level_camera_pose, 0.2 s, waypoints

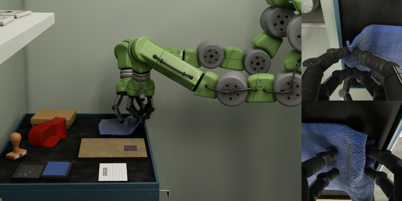R -65 495 1729, 7 94 -33, 98 0 19, 41, tips 18 -28 147, 18 29 146, -18 29 147, -18 -29 146. L -27 451 1632, -2 94 34, -100 0 -5, 1, tips 18 7 147, 18 -10 148, -18 -5 147, -18 5 147. Camera 518, 1 24 97, 100 -2 0
R484624682507594467598500519041t500500500i500500500m500500500r500500500 L493613658498594534400500495001t500500500i500500500m500500500r500500500

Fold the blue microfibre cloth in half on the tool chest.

R484624682507594466598499517025t500510500i500493500m500492500r500508500 L493613658498594534400500495000t500474484i500540474m500536474r500464474
